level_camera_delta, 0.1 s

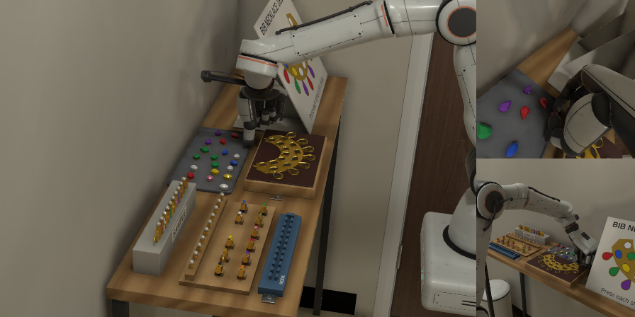R 57 831 1700, 0 100 0, 11 0 99, 0, tips 24 51 154, 26 80 156, 9 61 97, -14 57 87, -30 57 79. Base. Camera 1685, 2 46 89, 100 -4 0

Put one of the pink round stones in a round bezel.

R500492500501499499501t501503499i500498499m500500498r500501497l500500499 B500500500
